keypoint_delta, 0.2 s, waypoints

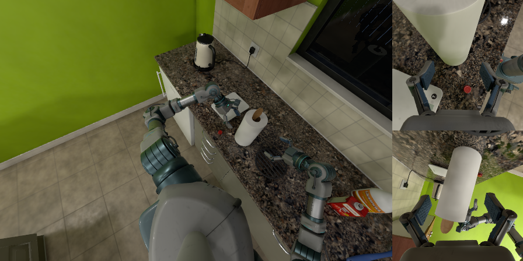R 379 689 276, -37 59 71, -72 30 -62, 96. L 211 703 428, 61 70 -38, -57 6 -82, 83. Base. Camera 854, 0 89 46, 100 0 0

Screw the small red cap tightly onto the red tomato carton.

R540512414514448517579537527 L490503491467534531475522500 B500500500
